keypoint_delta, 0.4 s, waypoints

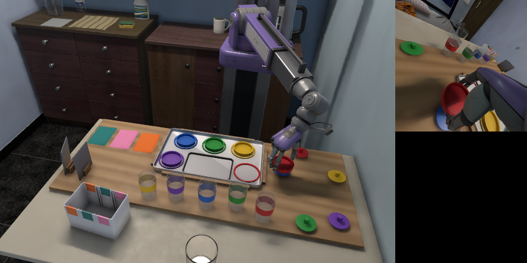R 318 741 818, 0 100 0, -86 1 -51, 74, tips 15 2 122, 24 90 123, 6 90 123, -8 28 65, -17 31 57. Base. Camera 1662, 1 60 80, 100 -2 0

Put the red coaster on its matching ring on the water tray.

R406499507481500499515500500t501514500i499491501m500495500r500501497l501500501 B500500500
